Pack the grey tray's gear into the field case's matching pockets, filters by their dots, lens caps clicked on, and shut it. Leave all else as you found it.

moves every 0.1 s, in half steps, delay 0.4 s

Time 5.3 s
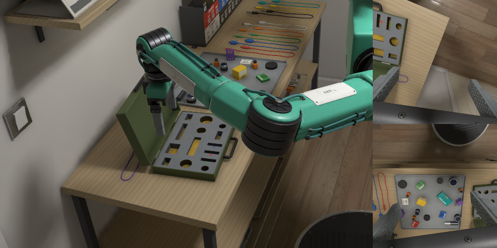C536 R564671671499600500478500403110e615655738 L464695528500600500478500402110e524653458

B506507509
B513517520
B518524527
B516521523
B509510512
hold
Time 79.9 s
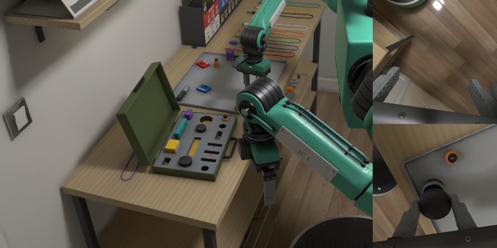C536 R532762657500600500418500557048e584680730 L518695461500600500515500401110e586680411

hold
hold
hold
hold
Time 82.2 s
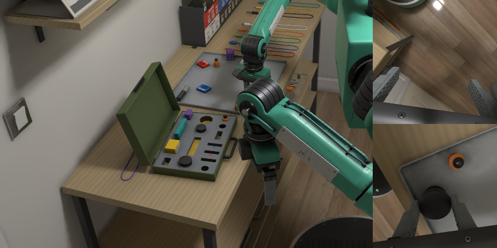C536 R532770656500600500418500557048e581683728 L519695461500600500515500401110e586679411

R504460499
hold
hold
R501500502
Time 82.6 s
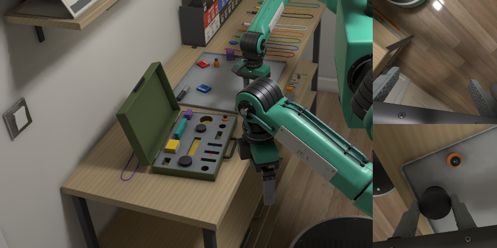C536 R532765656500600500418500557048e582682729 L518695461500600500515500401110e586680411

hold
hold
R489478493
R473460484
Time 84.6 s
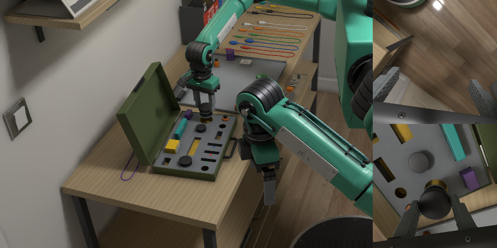C536 R486758629501600500418501558048e540679701 L518695461500600500515500401110e586679411

hold
R500504500
R498510501
R498514501
R501512502
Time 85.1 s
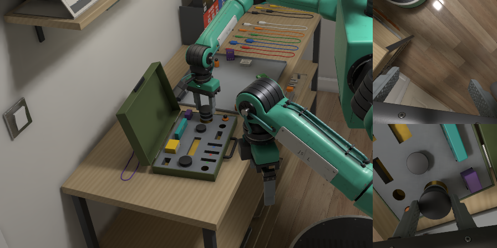C536 R486760629501600500418501557048e540680701 L518695461500600500515500401110e586680411

R503516501
R503520501
R503522501
R501518502
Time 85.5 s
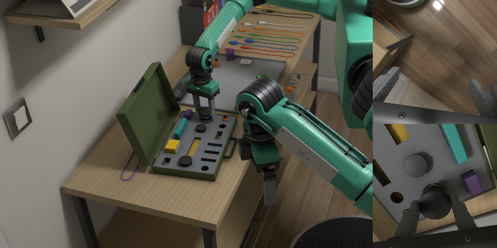C536 R486762629501600500418501557048e539681701 L518695461500600500515500401110e586679411

R503512501
hold
hold
hold
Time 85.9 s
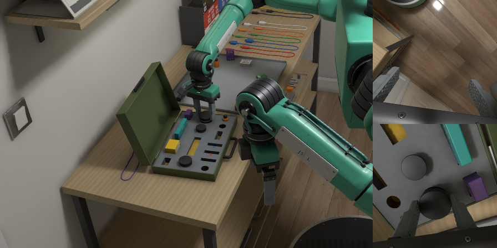C536 R486767629501600500418501557048e539683700 L518695461500600500515500401110e586679411

R501498502498500501510
hold
R503498503
hold
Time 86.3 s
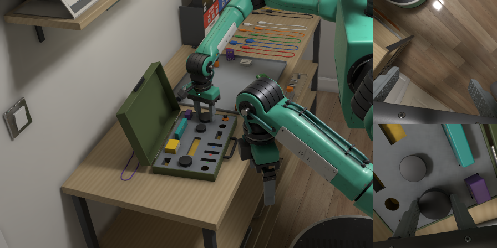C536 R486768629501600500418501557048e539684700 L518695461500600500515500401110e586679411

R503498501
hold
hold
R503470501
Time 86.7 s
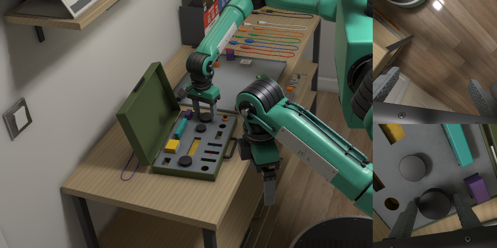C536 R486768630501600500418501557058e539685700 L518695461500600500515500401110e586679411

R501446510500500500475
R501452551501496502500e525472529
R499478594501492502500e548478551
R498494621500490500500
R494498627500488500500
R485500626500486500500
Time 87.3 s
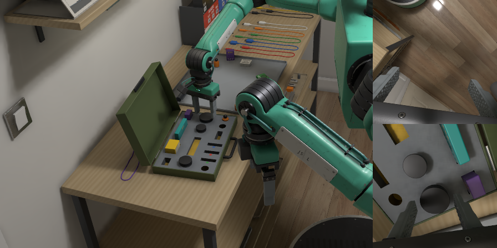C536 R486762630501600500418501557057e540682701 L518695461500600500515500401110e586679411

R470500621500486500500
R450500611500486500500
R435502599501486502500e494502496
R433508574501490502500e477504483
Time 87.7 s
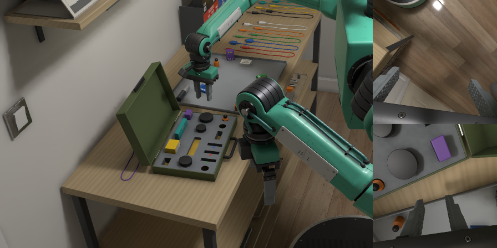C536 R485759652500600500414500552033e552679712 L518695461500600500515500401110e586680411

R439512549501494502500
R452520527
R464522519503498501500
R482522510
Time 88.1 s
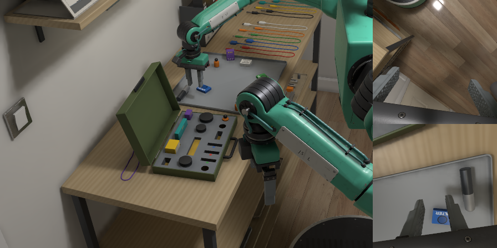C536 R476760676500600500409501542033e556680716 L519695461500600500515500401110e586680411

R492516503
R500512500
R502510499
hold
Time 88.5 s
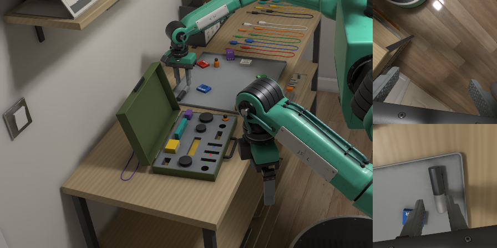C536 R466764684500600500408500540033e551683712 L518695461500600500515500401110e586680411

hold
hold
R502514499
R501530497498502501500
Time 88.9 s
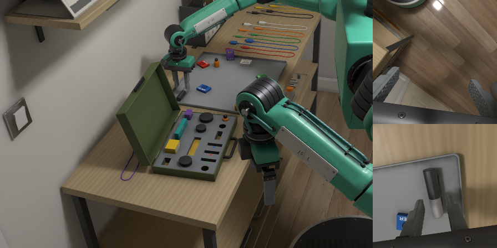C536 R464767684500600500408500539033e549684710 L518695461500600500515500401110e586680411

R503534497
R502524499
R502512499500500500500
hold
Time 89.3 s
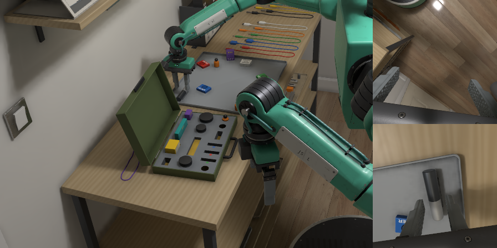C536 R464770684500600500408500539033e549685710 L519695461500600500515500401110e586680411

hold
R503498501500500500466
hold
R503498501
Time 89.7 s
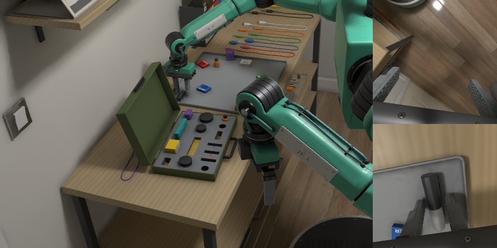C536 R464774684500600500408500540033e549688709 L518695461500600500515500401110e586680411

hold
hold
hold
R513470495
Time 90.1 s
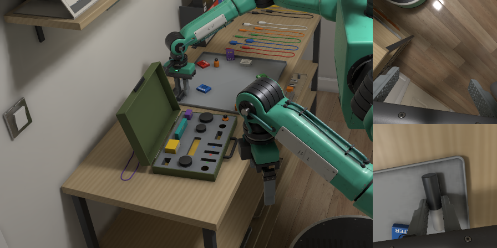C536 R464774684500600500408500540021e548688709 L518695461500600500515500401110e586680411

R529442486
R560434464
R590446441500498500500e539466533
R599462421e533472527
R589474403499496498500 Le494498500
R569490387499496496500
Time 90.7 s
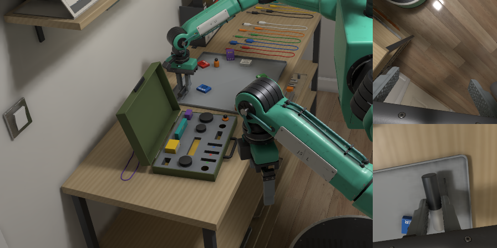C536 R468767681500600500408500540021e551685712 L518695461500600500515500401110e586680411

R545492374497494499500
R520500368
R497496365500494500500
R479498366500494500500
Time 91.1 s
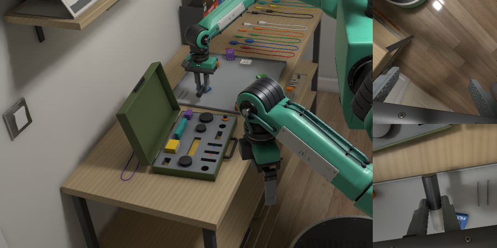C536 R486760663499600500408499538021e558679717 L519695461500600500515500401110e586680411

R467500370498494501500
R462498372498496501500e420504399
R460498374498496501500
R465498387499496503500
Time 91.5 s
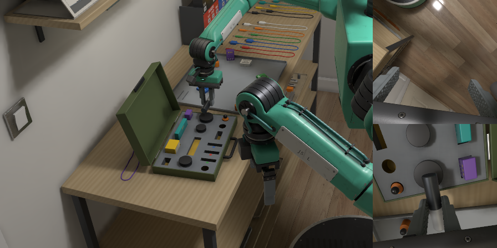C536 R488759636500600500406500534021e546679708 L518695461500600500515500401110e586680411

R473500404
R481506428
R490510448500498500500
R496514472
